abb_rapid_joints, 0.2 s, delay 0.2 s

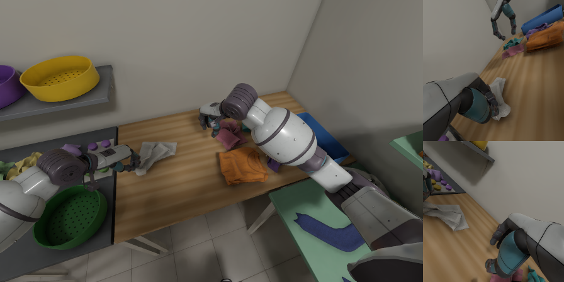R joints 49 34 -40 120 35 -81 24, 638 -61 171, 4 3 -100, 88 48 5, 36, tips 21 29 153, 30 86 155, 6 86 155. L joints 17 63 -20 123 55 -45 2, 546 282 80, 12 -7 -99, -79 59 -13, 0, tips 25 -57 152, 30 -75 153, 8 -66 156. Torso joints 526. Base. Head -7 51. Camera 156 -9 695, 62 -8 -78, -12 -99 0
T_ROB_R: MoveAbsJ [49.1,33.6,-39.6,119.5,35.2,-80.6,24.2], vmax, fine, tool0;
T_ROB_R: g_MoveTo 36.2;
T_ROB_R: Set_thumb [21.2,29.4,152.7];
T_ROB_R: Set_index [30.1,85.9,154.6];
T_ROB_R: Set_middle [5.6,86.2,154.7];
T_ROB_L: MoveAbsJ [16.8,62.5,-20.4,122.6,54.8,-45.1,1.5], vmax, fine, tool0;
T_ROB_L: g_MoveTo 0.0;
T_ROB_L: Set_thumb [24.7,-56.7,151.7];
T_ROB_L: Set_index [30.2,-75.5,153.3];
T_ROB_L: Set_middle [7.9,-65.6,155.6];
Set_torso [525.6];
Set_base [0.0,0.0,0.0];
Set_head [-7.0,51.2];

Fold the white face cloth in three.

T_ROB_R: g_MoveTo 36.6;
T_ROB_R: Set_thumb [20.6,28.8,152.3];
T_ROB_R: Set_index [30.2,85.9,154.6];
T_ROB_R: Set_middle [5.6,86.4,154.9];
T_ROB_L: MoveAbsJ [19.7,61.7,-19.6,124.1,54.6,-47.8,4.1], vmax, fine, tool0;
T_ROB_L: Set_thumb [25.7,-86.1,136.7];
T_ROB_L: Set_index [29.4,-58.2,146.8];
T_ROB_L: Set_middle [7.2,-51.2,147.6];
Set_base [-0.1,0.1,0.0];
